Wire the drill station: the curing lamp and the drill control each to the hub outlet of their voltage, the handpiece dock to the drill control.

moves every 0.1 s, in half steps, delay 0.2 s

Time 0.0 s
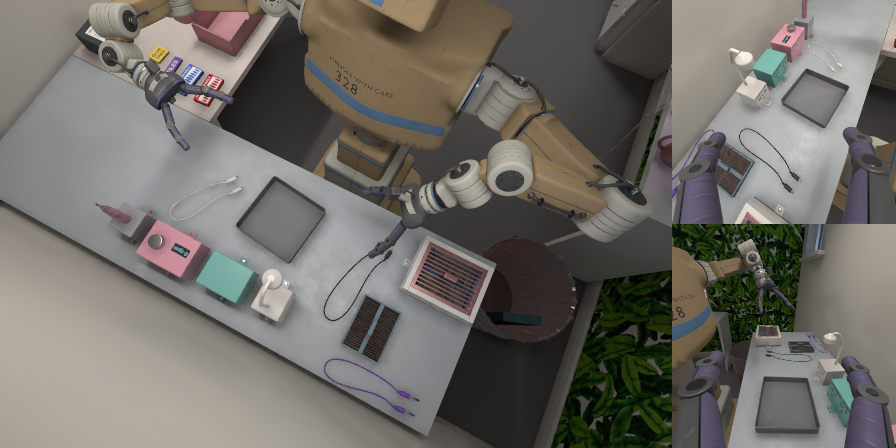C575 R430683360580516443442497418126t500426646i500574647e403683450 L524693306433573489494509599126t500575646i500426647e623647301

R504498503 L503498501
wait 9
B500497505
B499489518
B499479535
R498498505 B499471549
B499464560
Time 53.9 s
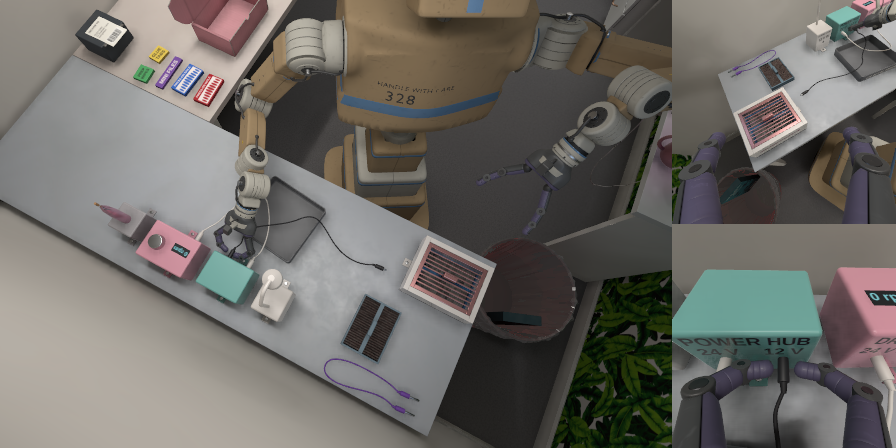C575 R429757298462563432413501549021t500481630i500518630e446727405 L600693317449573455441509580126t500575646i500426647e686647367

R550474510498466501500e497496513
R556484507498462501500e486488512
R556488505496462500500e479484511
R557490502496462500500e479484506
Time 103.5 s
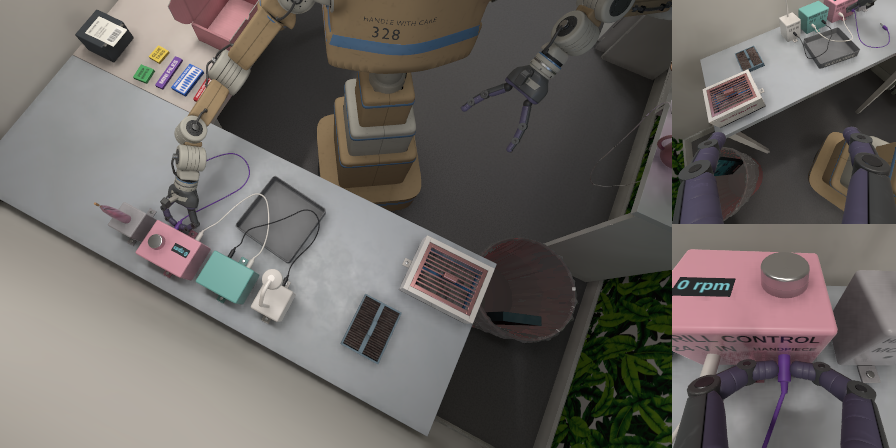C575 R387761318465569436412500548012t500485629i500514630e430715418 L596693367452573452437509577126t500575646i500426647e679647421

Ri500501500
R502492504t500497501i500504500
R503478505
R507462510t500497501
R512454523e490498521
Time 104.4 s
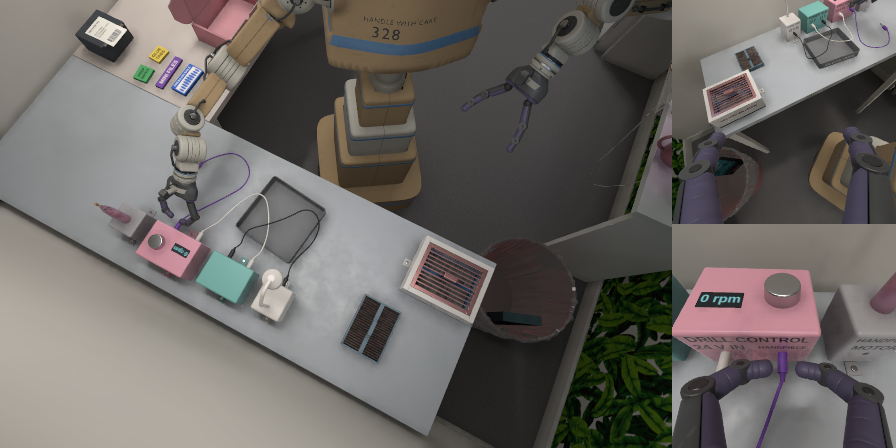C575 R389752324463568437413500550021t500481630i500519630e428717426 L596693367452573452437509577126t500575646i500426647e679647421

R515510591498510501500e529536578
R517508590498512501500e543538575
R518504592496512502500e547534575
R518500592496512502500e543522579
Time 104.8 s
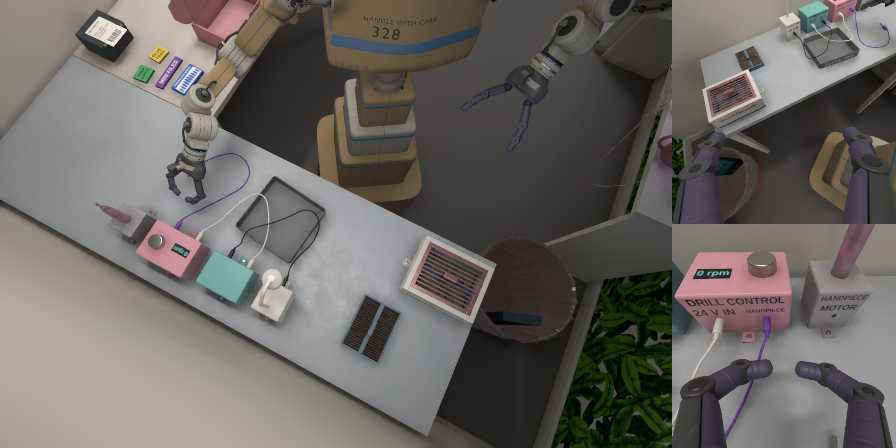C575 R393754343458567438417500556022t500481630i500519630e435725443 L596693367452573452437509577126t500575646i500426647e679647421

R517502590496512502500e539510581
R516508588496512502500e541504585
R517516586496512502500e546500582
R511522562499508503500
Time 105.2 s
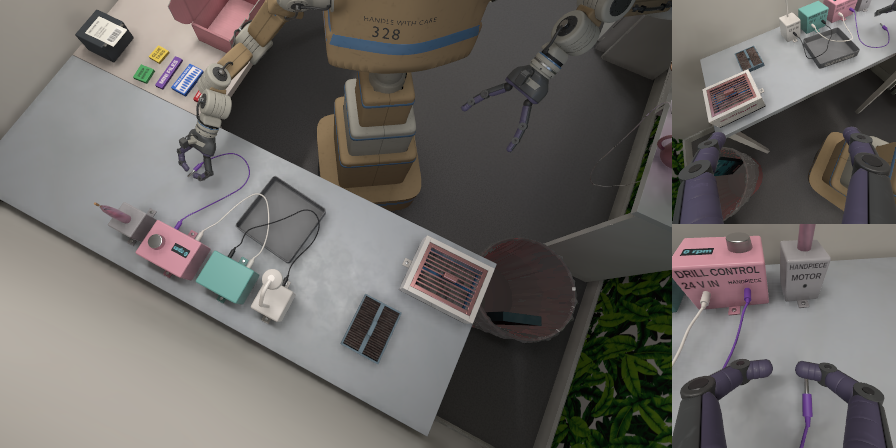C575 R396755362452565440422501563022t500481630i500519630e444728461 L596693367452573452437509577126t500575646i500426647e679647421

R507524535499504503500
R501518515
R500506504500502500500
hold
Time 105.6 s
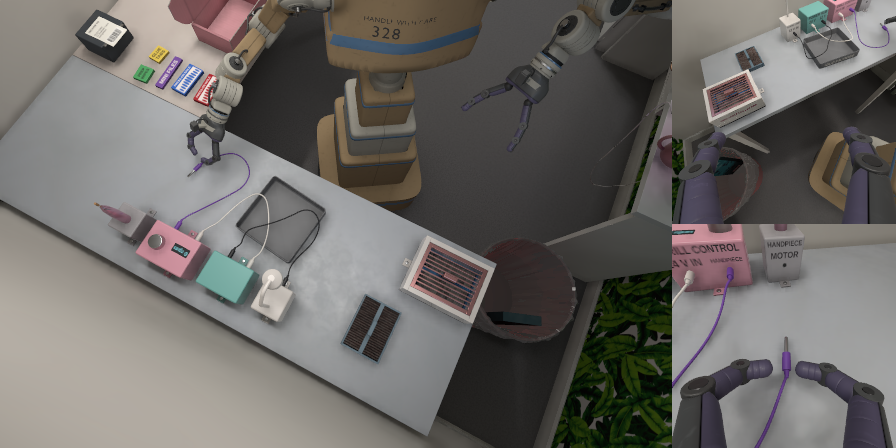C575 R398760373449564442425500567022t500481630i500519630e451729470 L596693367452573452437509577126t500575646i500426647e679647421

hold
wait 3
R500498500
hold
hold
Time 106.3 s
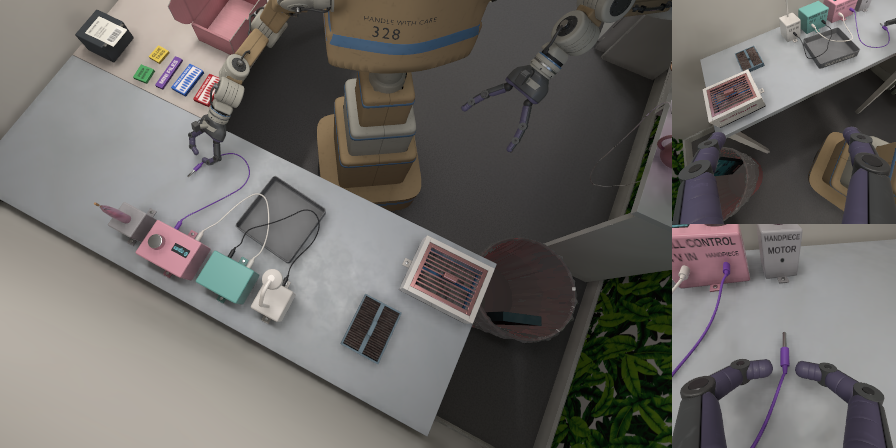C575 R398760373448564443426500567022t500481630i500519630e452729470 L596693367452573452437509577126t500575646i500426647e679647421

hold
R493512495500498500500t500503500i500498500
R485526488500496500500t500507497i500491496
R482536487502494499500t500502499i500498499
R486538489502494499500t500506498i500492496
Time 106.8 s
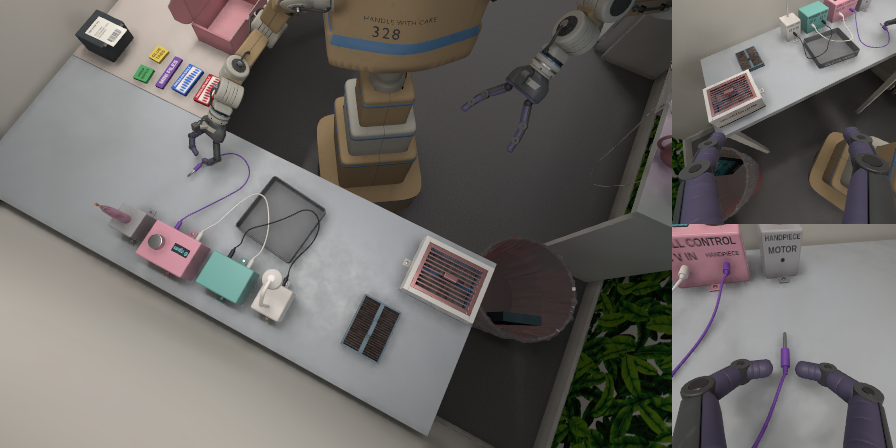C575 R397762372449564442425500567019t500482630i500518630e451729468 L596693367452573452437509577126t500575646i500426647e679647421

R492528493t500500502i500500502
R497516499t500501500i500495499
R499506503t500502499i500495499
Rt500500499i500498499
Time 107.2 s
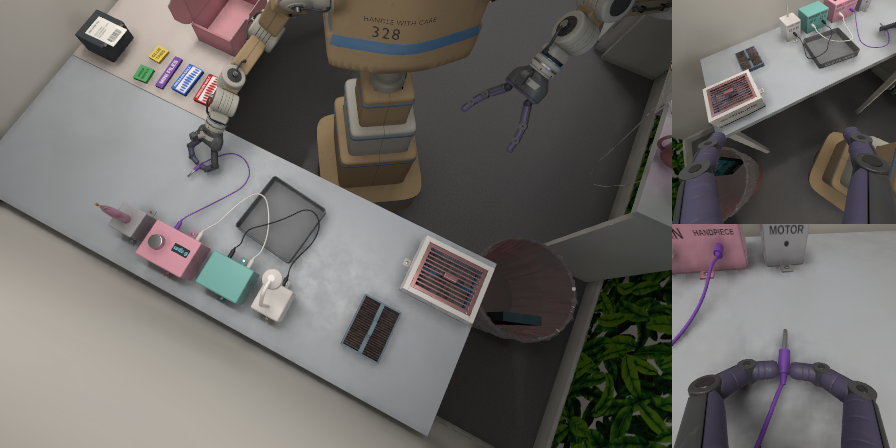C575 R394770369451564441423500564009t500487629i500513629e450730466 L596693367452573452437509577126t500575646i500426647e679647421

Rt500501500i500497500
Rt500503499i500496499
Rt500507497i500490495
Rt500511494i500484490
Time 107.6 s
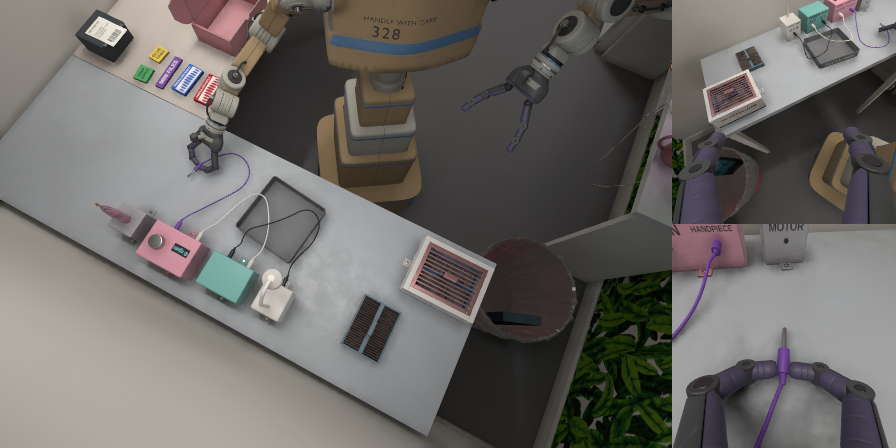C575 R394770370451564441423500564008t500486629i500511629e450730466 L596693367452573452437509577126t500575646i500426647e679647421

Rt500512493i500482488
R501500502t500512493i500481488
hold
Rt500512493
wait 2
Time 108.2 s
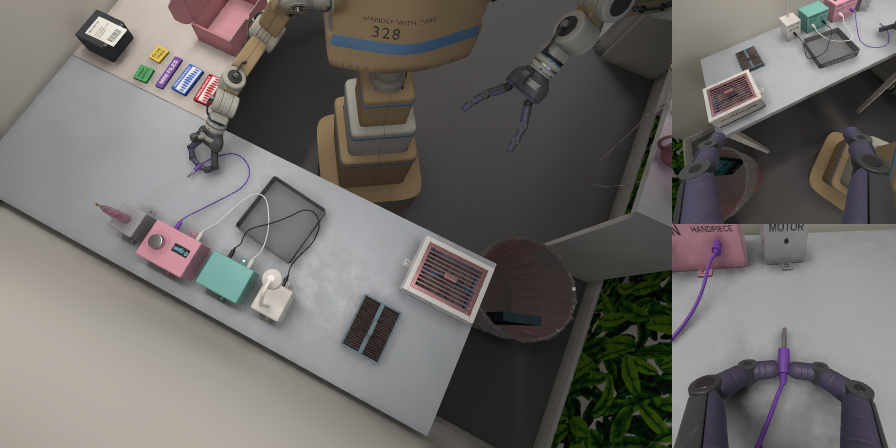C575 R394770369451564441423500564007t500487629i500512629e450730466 L596693367451573452437509577126t500575646i500426647e679647421

R497476499
R492452493500498500500e473488496
R477434482500494500500
R465430471502488499500
R450446460502486499500
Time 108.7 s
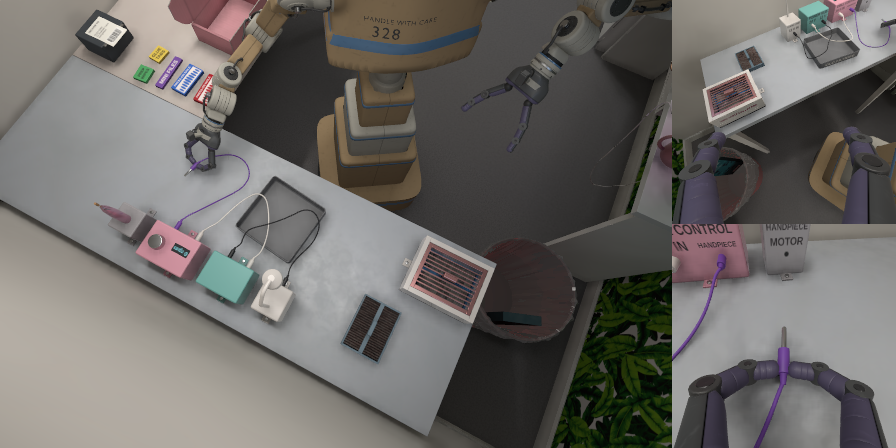C575 R392762367452564440422500563007t500487629i500511629e445728464 L596693367452573452437509577126t500575646i500426647e679647421

R439466451502486499500
R436488445501486497500
R436502441501484497500e445462436
R442516440502484499500e453462434
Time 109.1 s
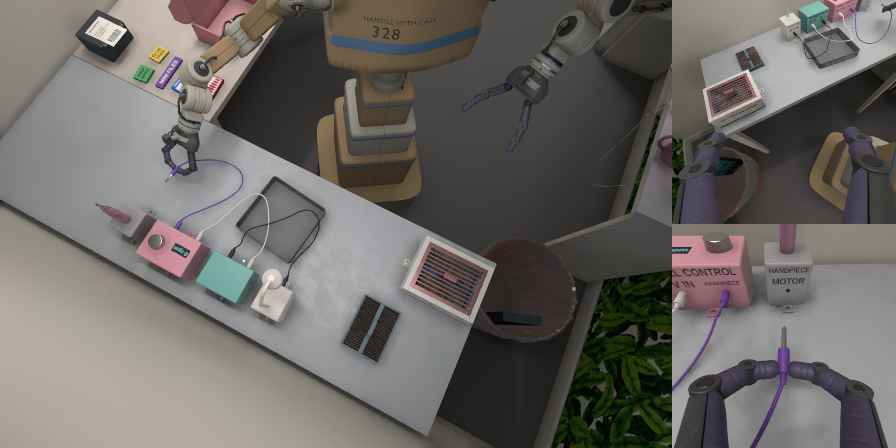C575 R380755357459566437416500554007t500487629i500511629e432722452 L596693367452573452437509577126t500575646i500426647e679647421

R448524442500486500500e464464431
R461524455
R478520471501498502500
R493512486
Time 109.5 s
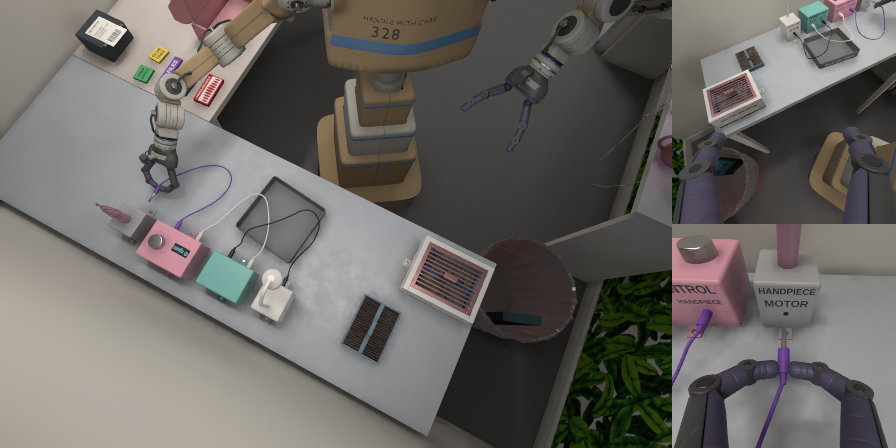C575 R369760344466566433411501546007t500487629i500511629e424714438 L596693367452573452437509577126t500575646i500426647e679647421

hold
hold
Ri500480486
hold
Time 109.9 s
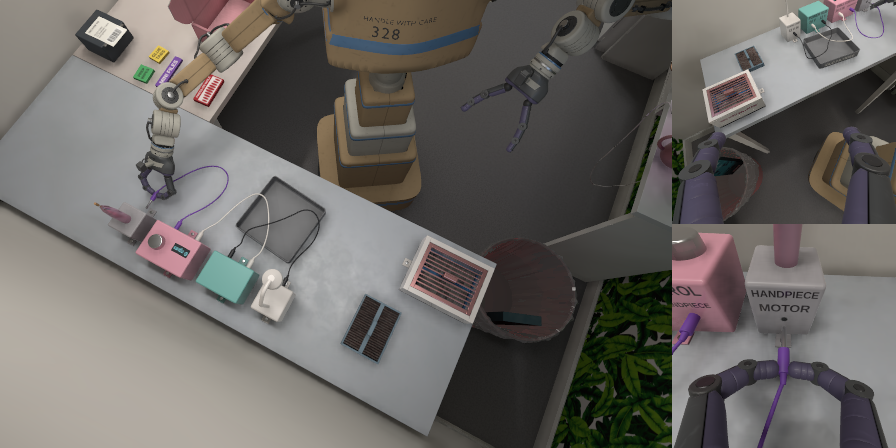C575 R368762342466566434411500546007t500487629i500511629e423714435 L596693367452573452437509577126t500575646i500426647e679647421

hold
hold
hold
R502496504
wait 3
R500494496498498501500t500513492i500478484
R496494493
R495494491
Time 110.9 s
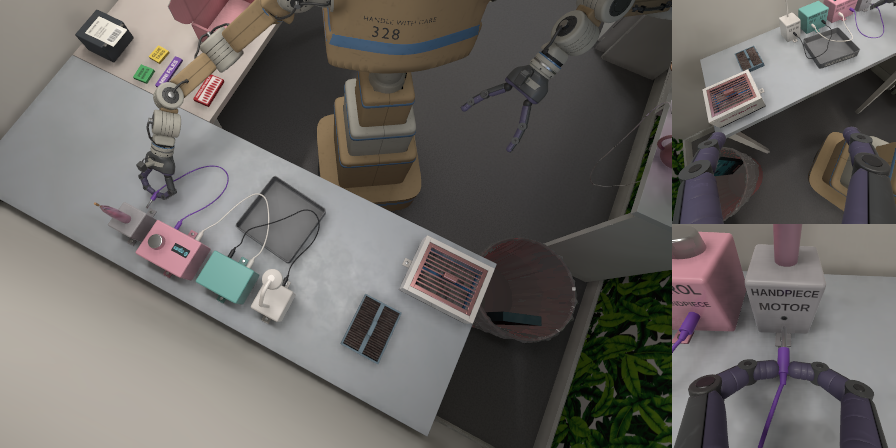C575 R368762342466566434411500546007t500487629i500511629e423714435 L596693367452573452437509577126t500575646i500426647e679647421

R495496489
R495496489
R495494489
R497494490
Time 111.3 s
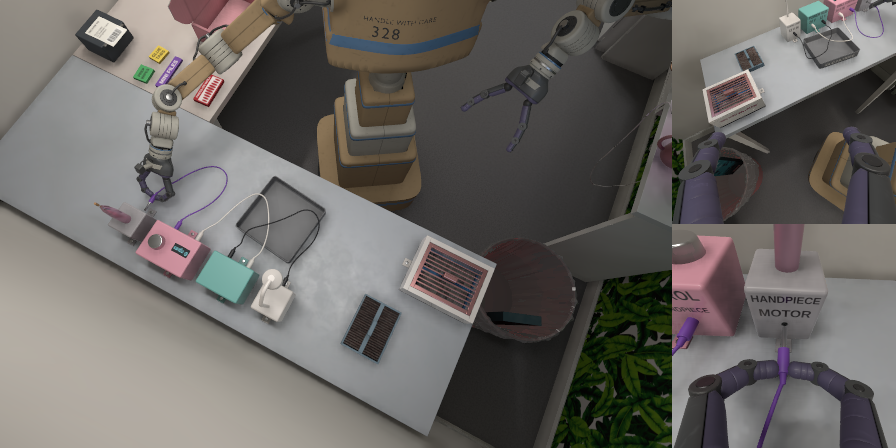C575 R366762339466566433411500545007t500487629i500511629e423712432 L596693367452573452437509577126t500575646i500426647e679647421

R495496491
R495496489
R497496490
R498494492
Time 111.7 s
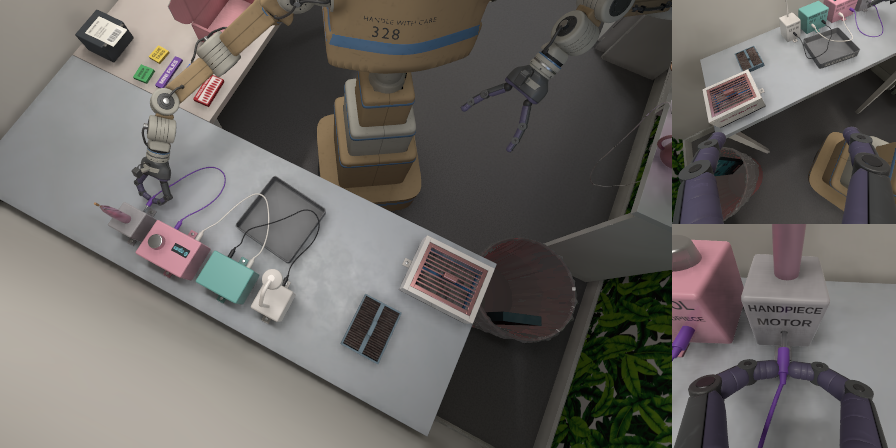C575 R365762337466566433411500545007t500487629i500511629e422711428 L596693367452573452437509577126t500575646i500426647e679647421

R498494492
hold
R499494498
R499494498
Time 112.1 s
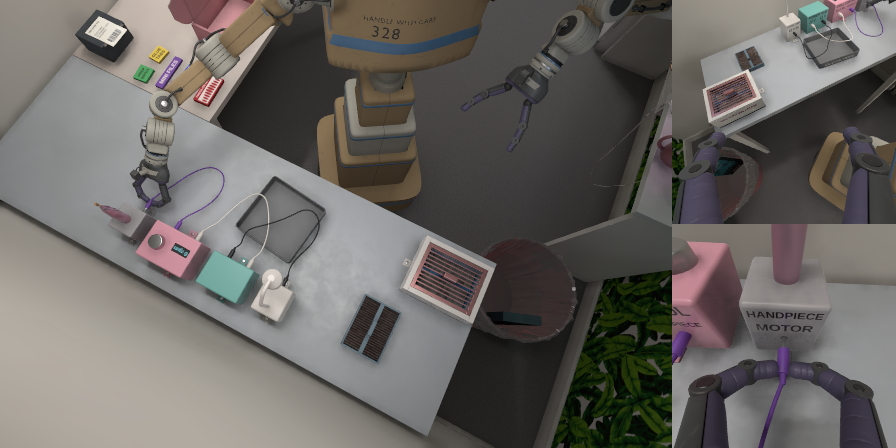C575 R364762335466566433411500545007t500487629i500511629e422710427 L596693367452573452437509577126t500575646i500426647e679647421

R498494496
hold
R499494494
R498494492
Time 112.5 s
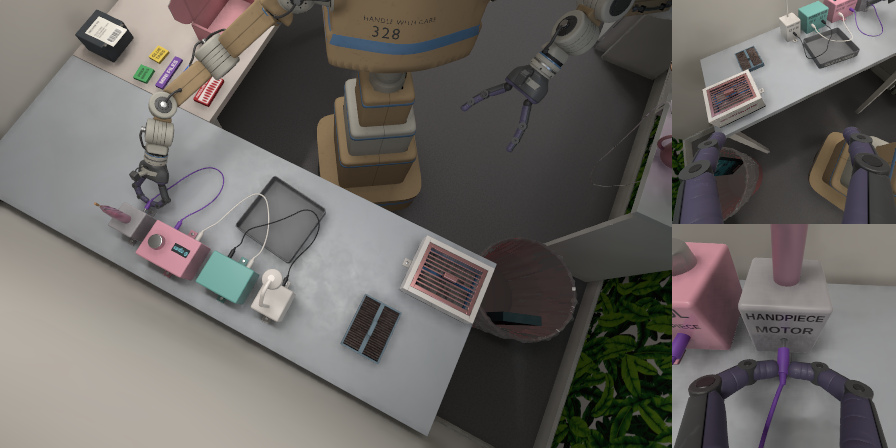C575 R364762335466566433411500545007t500487629i500511629e422710426 L596693367452573452437509577126t500575646i500426647e679647421

R495494491
R495494489
R495496489
R496494488
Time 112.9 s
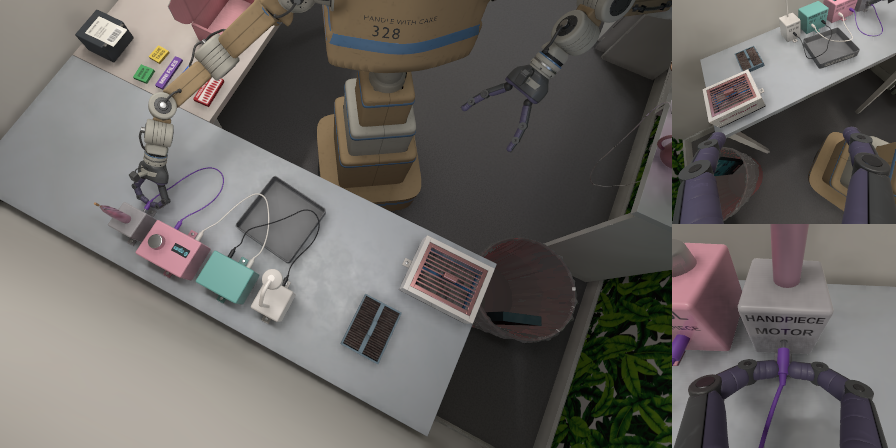C575 R364761334466566433411500545007t500487629i500511629e422709424 L596693367452573452437509577126t500575646i500426647e679647421

R494494485
R495498489
R495496491
R497496490
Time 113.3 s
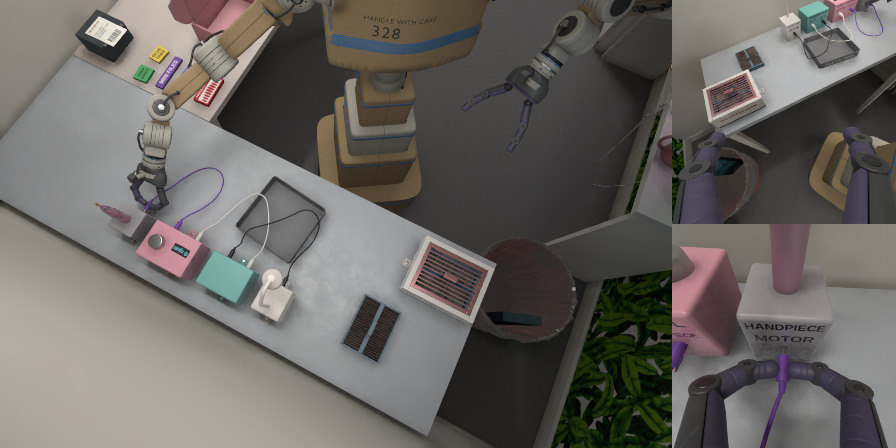C575 R363761332466566433411500545007t500487629i500511629e422708422 L596693367452573452437509577126t500575646i500426647e679647421

R495496487
R493496486t500514491i500479487
R496498488
R497496490
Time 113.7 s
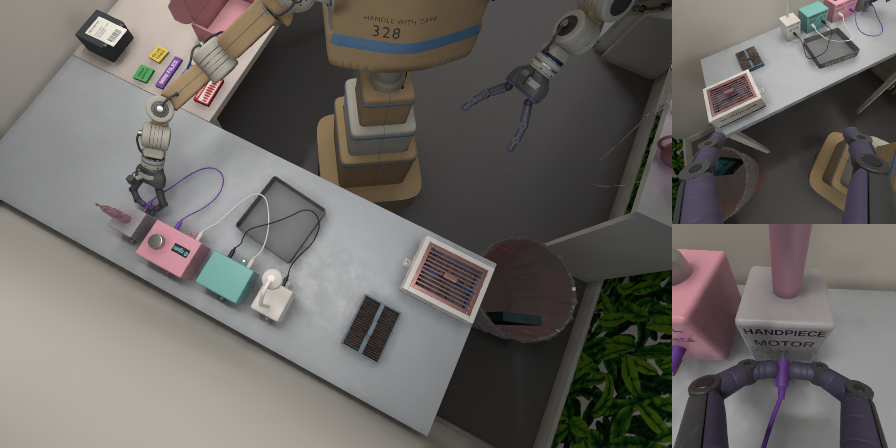C575 R362761331466566433411500545007t500487629i500511629e422707420 L596693367452573452437509577126t500575646i500426647e679647421

R496496488
hold
R498498492
hold
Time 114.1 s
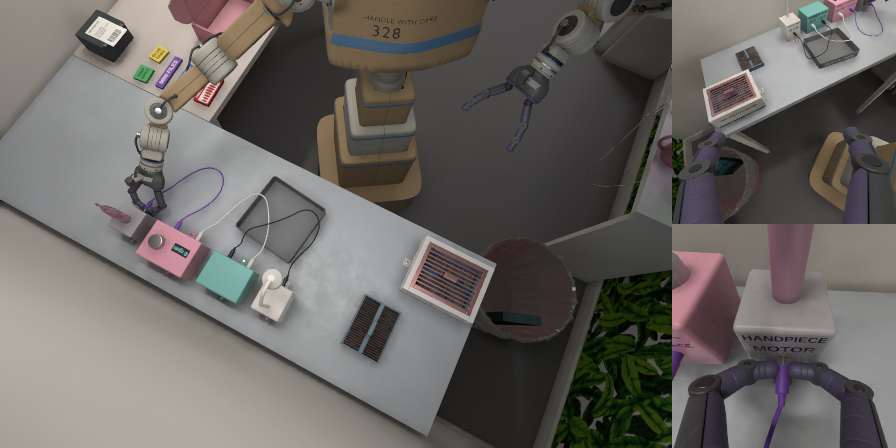C575 R362761330466566433411500545006t500488628i500511629e422706418 L596693367452573452437509577126t500575646i500426647e679647421

Rt500511494
hold
R500496500
R502498504t500509496i500485492
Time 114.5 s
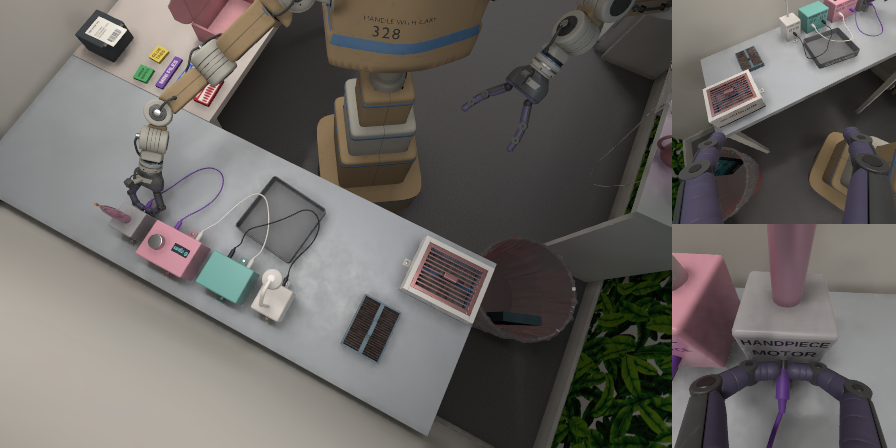C575 R361761330466566433411500545004t500489627i500510627e422706418 L596693367452573452437509577126t500575646i500426647e679647421

Rt500502499i500495498
Rt500498500i500502500
R504502503t500496500i500504500
hold
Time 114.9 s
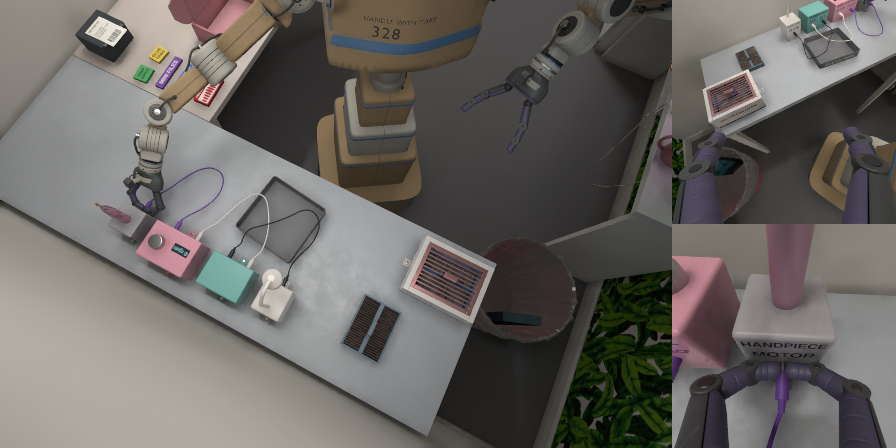C575 R361761330466566433411500545003t500489627i500509628e422706418 L596693367452573452437509577126t500575646i500426647e679647421

hold
hold
hold
R505496504
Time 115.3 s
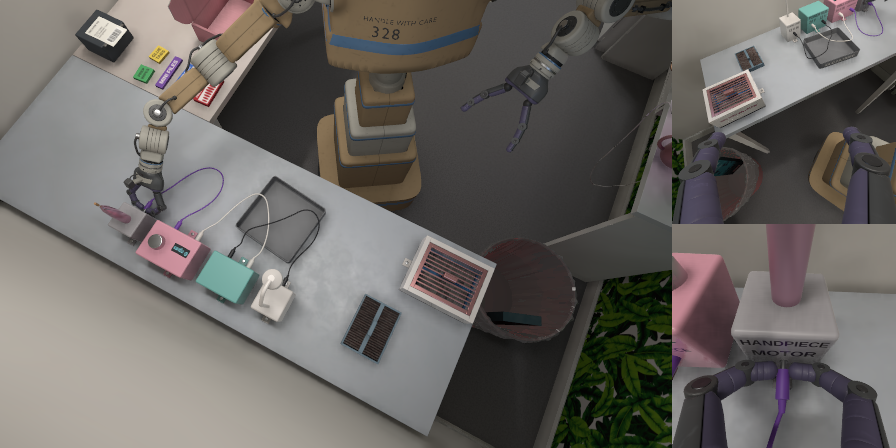C575 R361762330466566433411500545010t500485627i500512627e422706418 L596693367452573452437509577126t500575646i500426647e679647421

R512496519
R519498533
R522500543
R523500540
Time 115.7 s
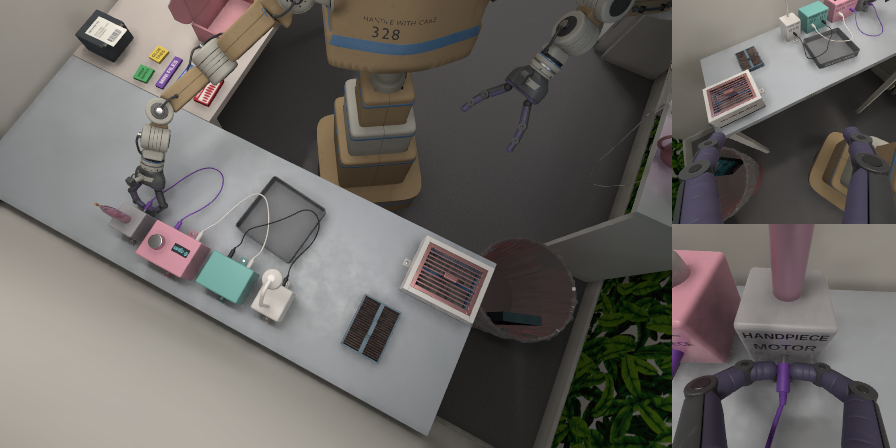C575 R363762333466566433411500545011t500485627i500513628e422709424 L596693367452573452437509577126t500575646i500426647e679647421

R513498525
Rt500499501i500502501
Rt500499502i500503502
R503494501t500504503i500498503
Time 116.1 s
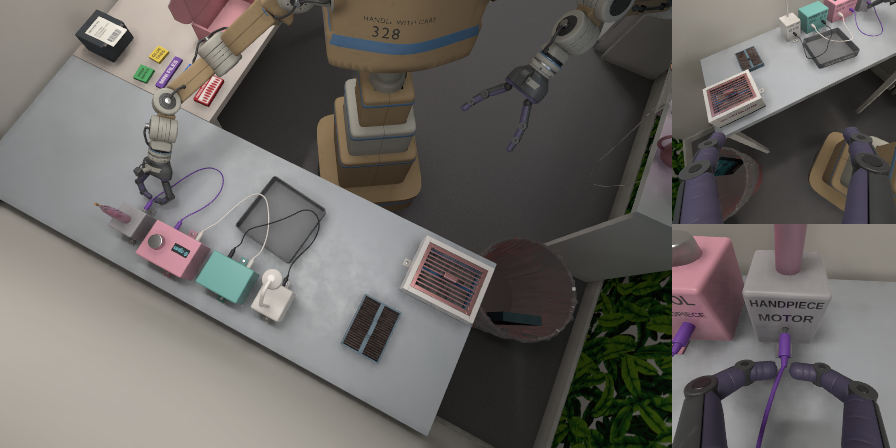C575 R366762338466566433411500545011t500485627i500513628e423712430 L596693367452573452437509577126t500575646i500426647e679647421

hold
R502496504t500504501i500496501
Rt500501499i500498499
Rt500504497i500494496
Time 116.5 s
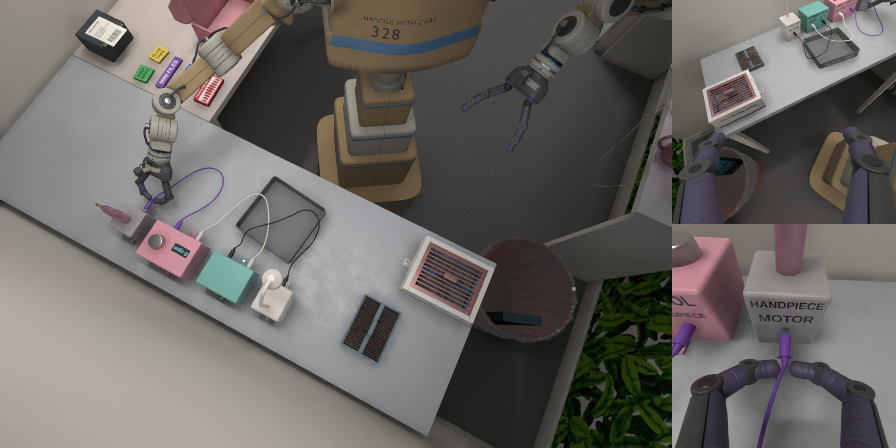C575 R366762338466566433411500545006t500489630i500512631e423712430 L596693367452573452437509577126t500575646i500426647e679647421

Rt500500499i500498499
Rt500503499i500495498
R502496499t500503499i500494498
R501496497t500504498i500494497
R498494496t500502499i500496498
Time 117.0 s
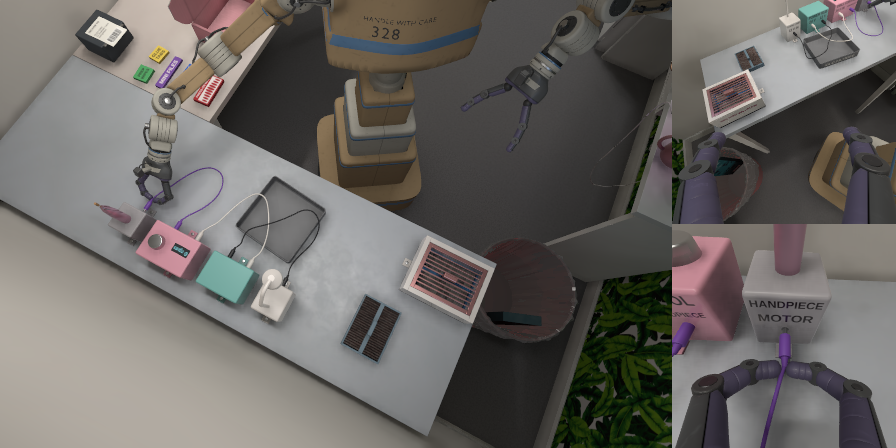C575 R366762338466566433411500545003t500490629i500509629e423712430 L596693367452573452437509577126t500575646i500426647e679647421

R497494495t500503499i500494498
R498496492t500507496i500487493
R497496490t500512493i500480487
R496494488t500513492i500478485
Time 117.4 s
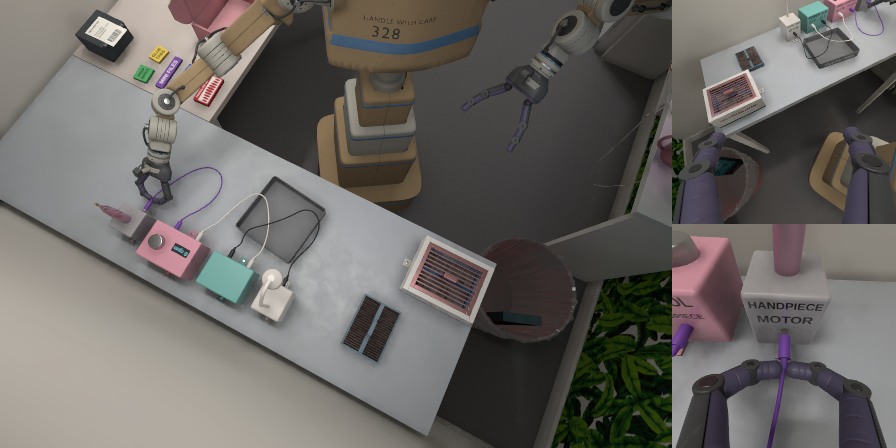C575 R365762338466566433411500545002t500491628i500509629e423712429 L596693367452573452437509577126t500575646i500426647e679647421

R494494485
R492492484
R493494486
R495494487
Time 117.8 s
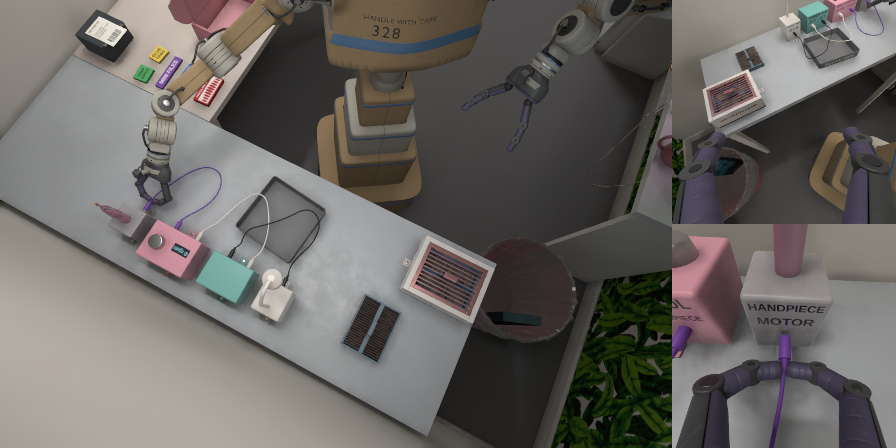C575 R365762336466566433411500545002t500491628i500510629e423711427 L596693367452573452437509577126t500575646i500426647e679647421

R495492487
R494492488
R493492486
R491492482
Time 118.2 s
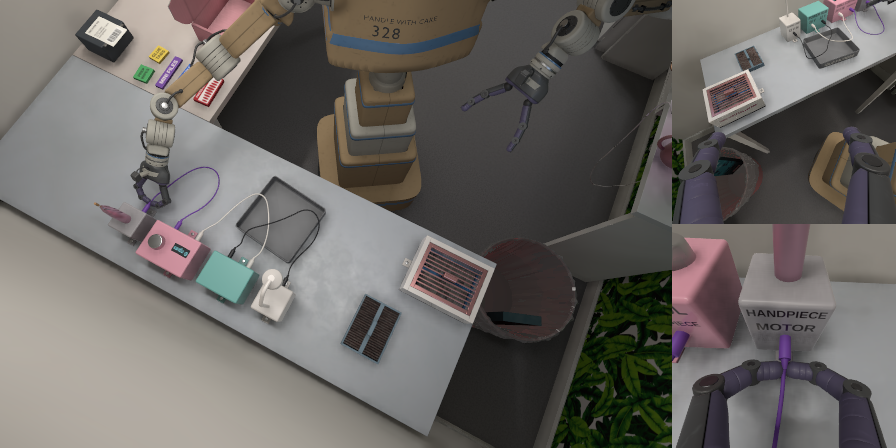C575 R364763335466566433411500545002t500491627i500510629e423710425 L596693367452573452437509577126t500575646i500426647e679647421

R490492480
R489490479
R490486480i500480488
R490486480
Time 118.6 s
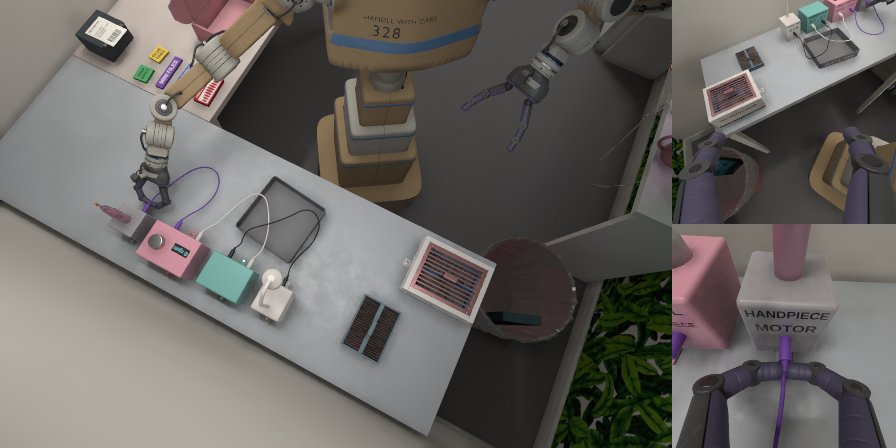C575 R364763334466567434411500545000t500492625i500508627e423710423 L596693367451573452437509577126t500575646i500426647e679647421

hold
hold
R495486491
R500484500t500511496i500480490
R500486500t500506498i500486493
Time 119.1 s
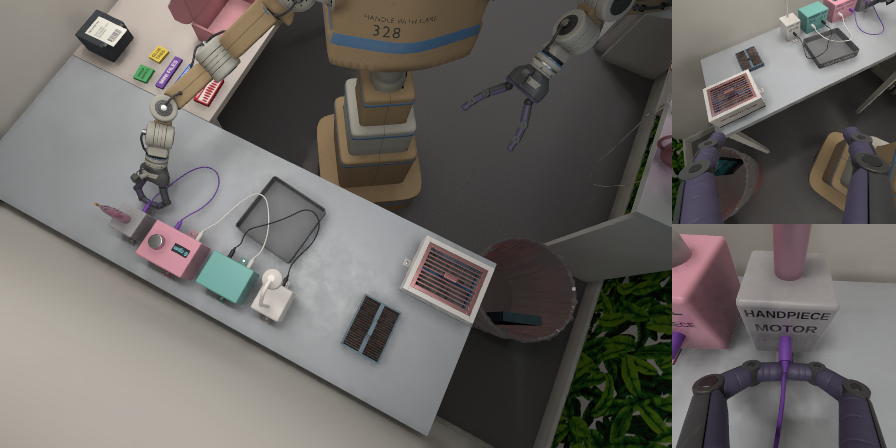C575 R364763334466567434411500545000t500492625i500508627e423710424 L596693367451573452437509577126t500575646i500426647e679647421

Rt500498501i500498499
Rt500492503i500507502
Rt500491503i500509502
Rt500492504i500509503
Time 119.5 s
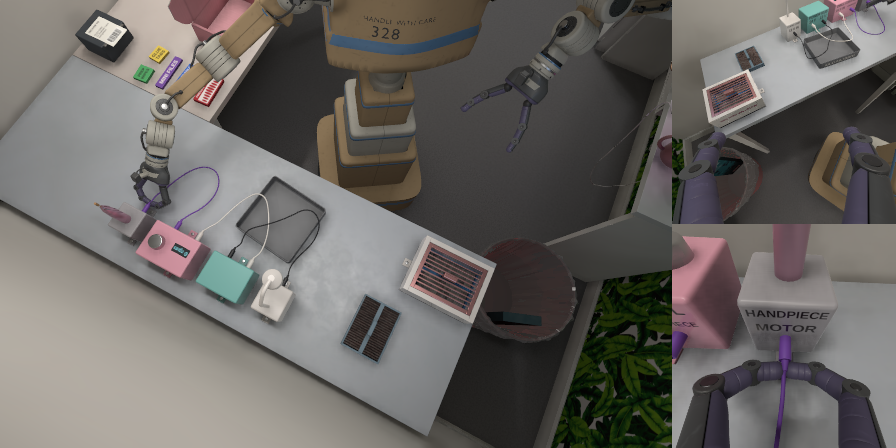C575 R364763335466566433411500545002t500490627i500509628e423710425 L596693367452573452437509577126t500575646i500426647e679647421

Rt500497501i500509504
Ri500509505
R498490501t500496500i500514505
R505478509t500489500i500514501e492496515
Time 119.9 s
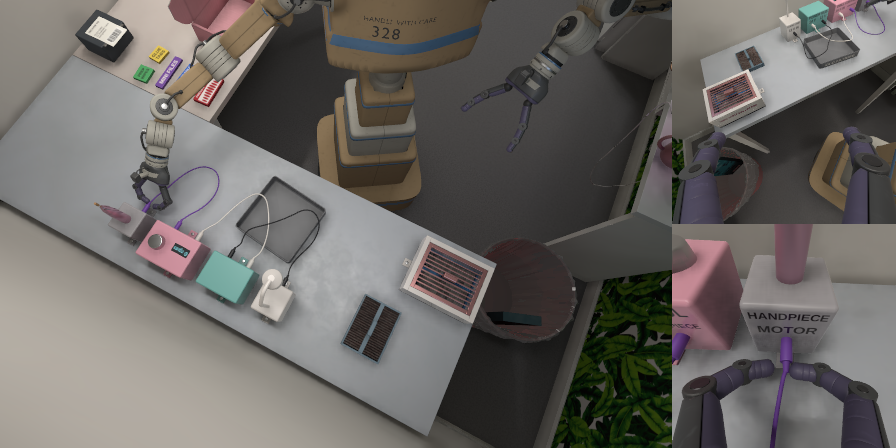C575 R364762334466566433411500545015t500482630i500514628e423710425 L596693367452573452437509577126t500575646i500426647e679647421

R510460520t500490500i500508499
R520438535i500503499
R526426547i500500499
R532426558
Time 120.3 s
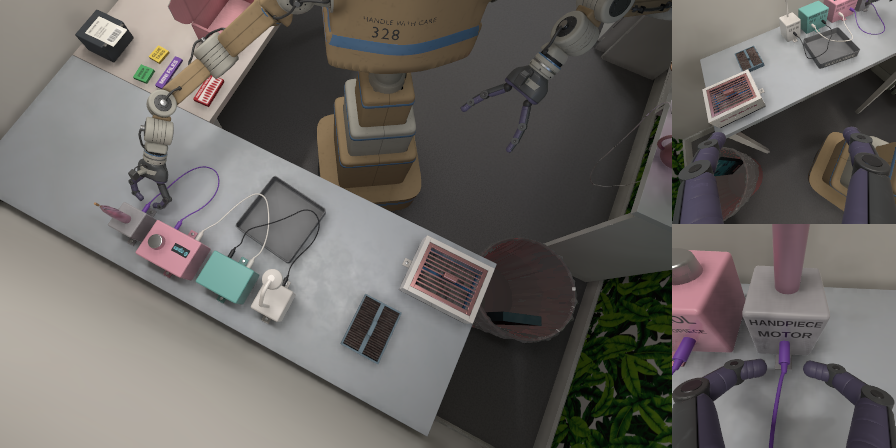C575 R365757337466566433411500545039t500472630i500528631e421710432 L596693367452573452437509577126t500575646i500426647e679647421

R533434564
R526450554
R520464539
R511482521
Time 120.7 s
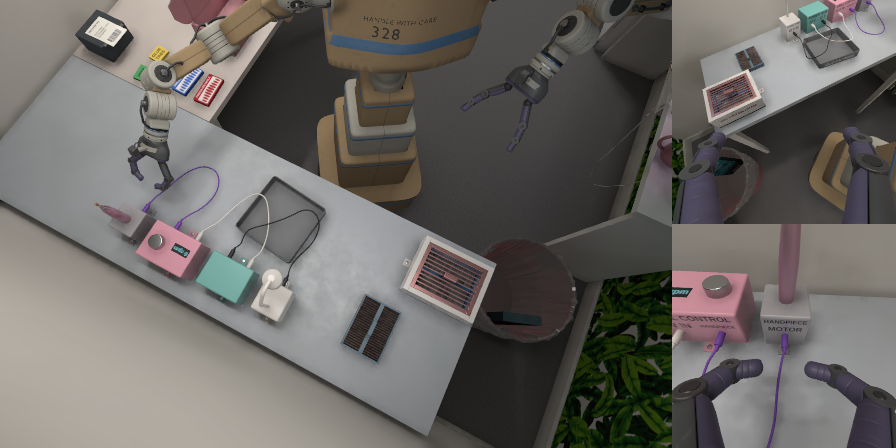C575 R371743349466566433411500545040t500471630i500528631e421712443 L596693367452573452437509577126t500575646i500426647e679647421

hold
hold
hold
hold
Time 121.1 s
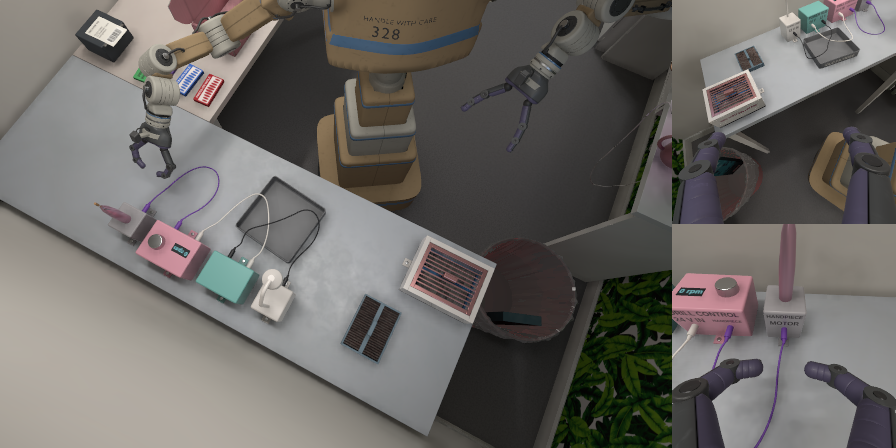C575 R373740352466566433411500545040t500471630i500528630e422712444 L596693367452573452437509577126t500575646i500426647e679647421

hold
hold
hold
hold
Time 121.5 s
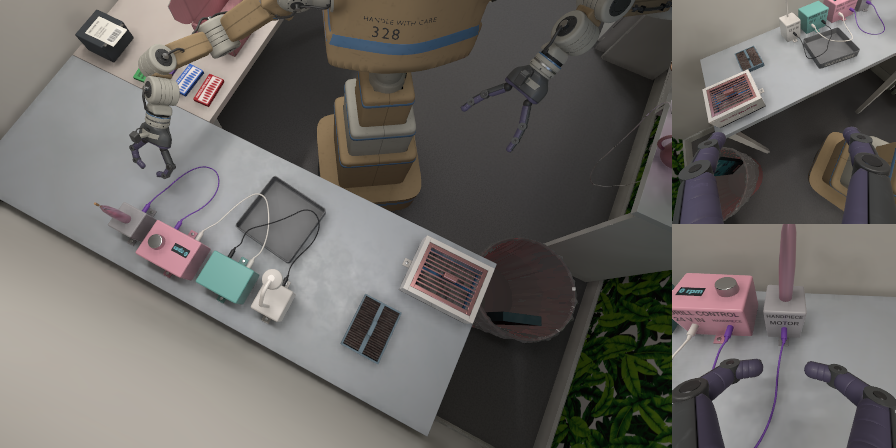C575 R373740352466566433411500545040t500471630i500528630e421712444 L596693367452573452437509577126t500575646i500426647e679647421

hold
hold
hold
hold
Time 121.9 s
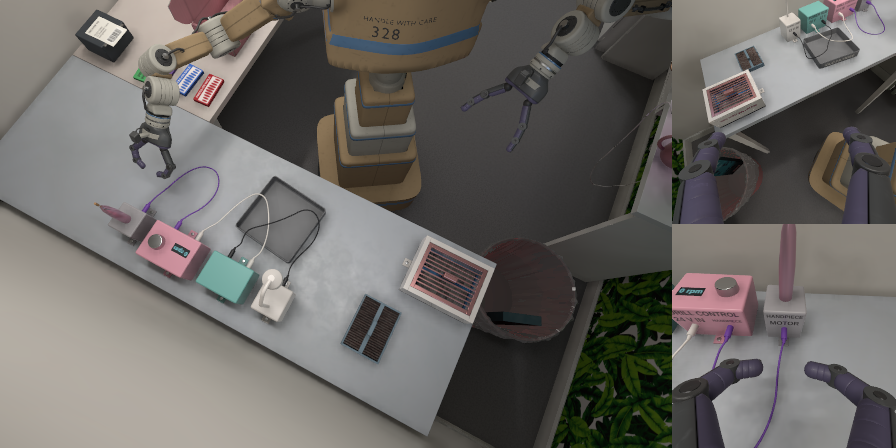C575 R373740352466566433411500545040t500471630i500528630e421712444 L596693367452573452437509577126t500575646i500426647e679647421

done
